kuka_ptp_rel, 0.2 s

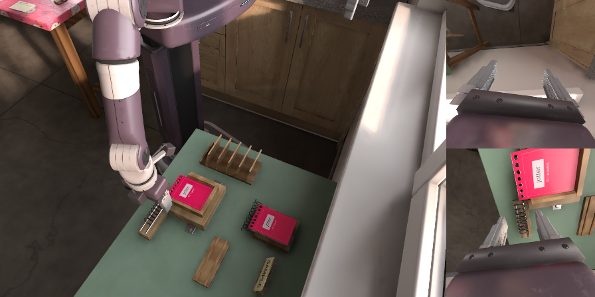R joints 50 53 29 71 6 31 19, 339 -507 72, -2 10 -99, 97 26 1, 60. L joints 19 23 12 110 0 35 -19, 408 310 272, 0 0 -100, 0 100 0, 94. Torso joints 818. Base. Camera 723 -688 796, -40 46 -79, 75 66 0

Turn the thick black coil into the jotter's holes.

R: PTP_REL {A1 8.00, A2 -8.55, A3 15.21, A4 -2.85, A5 32.07, A6 0.33, A7 -37.65}
L: PTP_REL {A1 -0.03, A2 0.95, A3 -1.30, A4 0.57, A5 -0.01, A6 -0.18, A7 0.03}
